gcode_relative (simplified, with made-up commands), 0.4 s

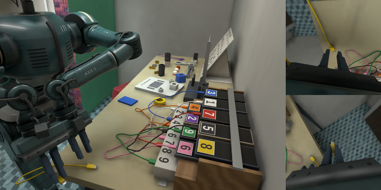R 419 -259 92, 42 -4 -91, -9 -100 1, 11. L 374 -134 52, 41 -2 -91, 3 100 -1, 24. Base. Camera 789 -468 503, -47 76 -45, 85 52 1

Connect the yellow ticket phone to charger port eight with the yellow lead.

T1 G91 G1 X4.1 Y-6.7 Z-0.1 A0.3 B-0.4 C-0.8 S0.0
T2 G91 G1 X4.4 Y-5.6 Z-7.1 A0.2 B-0.4 C8.4 S24.3
